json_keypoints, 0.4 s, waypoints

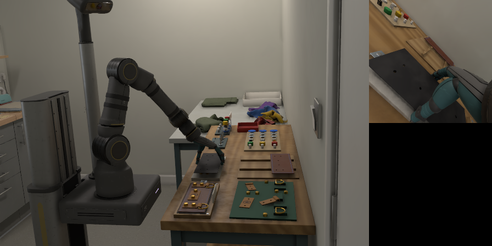R 357 269 29, 2 4 -100, 100 1 2, 81, tips 13 -10 103, 18 90 104, 4 88 105. Base. Camera 585 -1309 546, -19 96 -22, 98 19 -6
{"arm": {"points": [353.8, 264.4, 148.5, 306.4, 268.5, 27.4, 406.9, 269.6, 29.9], "thumb": [12.7, -10.2, 103.1], "index": [17.7, 90.3, 103.7], "middle": [3.5, 87.6, 105.3]}, "base": [0.0, 0.0, 0.000]}

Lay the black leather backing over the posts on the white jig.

{"arm": {"points": [353.6, 263.1, 144.4, 310.8, 267.3, 23.4, 402.3, 268.3, 25.7], "thumb": [12.6, -7.4, 104.4], "index": [17.7, 89.2, 103.8], "middle": [3.5, 86.4, 105.5]}, "base": [-0.1, 0.0, 0.000]}
